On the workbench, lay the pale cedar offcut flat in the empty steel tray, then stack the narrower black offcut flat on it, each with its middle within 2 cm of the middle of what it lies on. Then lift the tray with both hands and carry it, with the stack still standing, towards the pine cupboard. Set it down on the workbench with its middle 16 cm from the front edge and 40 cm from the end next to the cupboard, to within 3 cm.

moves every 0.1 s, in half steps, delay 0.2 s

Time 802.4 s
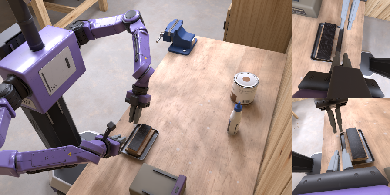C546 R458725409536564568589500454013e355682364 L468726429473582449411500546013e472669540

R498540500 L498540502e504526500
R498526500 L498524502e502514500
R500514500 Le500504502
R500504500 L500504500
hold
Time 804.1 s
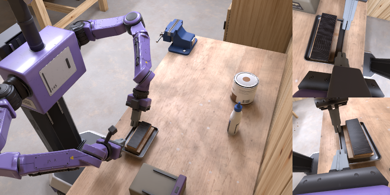C546 R458729409535564568589500454002e356684364 L469729429473582449411500546002e472672540

R502472500 L500474500
hold
R500496500
hold
hold
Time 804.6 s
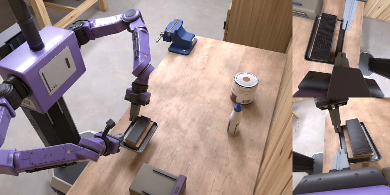C546 R458721409535564568589500454002e355681364 L468722429473582449411500546002e472668540

R507498514 L507500514
R516498529500502500500 L516500531
R528498550 L528500550500502500500
R537498567500502498500 L537500567
R544498583500504498500 L544500583502502500500
R551498594 L551500594502502500500e496516577
R556498604 L556500602502504500500
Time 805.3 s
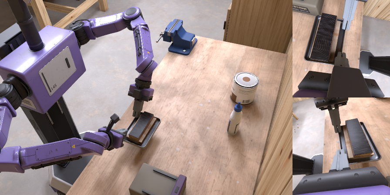C546 R462721416536564568588500453002e360681365 L473722437473582449412500547002e472669547

R560498608500502498500 L560500608
R560498610500504498500 L560500610500504498500
R560498610 L560500608500504498500
R558498610502504498500 L558500608
R560498610502504498500 L560500608502504500500e478516560
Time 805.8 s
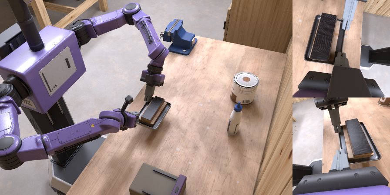C546 R474721439537565567587500451002e376680370 L486722459472582450413500549002e470672565

R560498610502504498500 L560500608e480516552
R560498610502504498500 L560500608500504500500e480518548
R560498610502504498500 L560500608500504500500
R560498610502504498500 L560500606
R558498608502504496500 L560500606500504500500
